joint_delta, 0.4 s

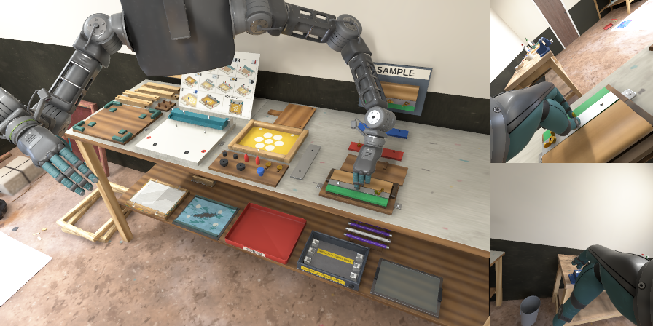R joints 44 36 -16 94 76 -71 1, 630 -200 429, 9 51 -86, 84 43 34, 96, tips 15 -12 123, 21 106 124, 4 106 125, -13 107 122. L joints -28 71 -1 90 109 -36 -65, 395 510 55, 1 1 -100, -79 61 -1, 0, tips 23 -42 122, 15 -62 125, 7 -45 63, -10 -43 56. Torso joints 514. Base. Camera 1230 104 869, -79 3 -62, 11 99 -9

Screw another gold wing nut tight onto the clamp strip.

R499501500501500500500500 L564474476461510402387500t494498499i501506499m500500500r500501500 B500500500
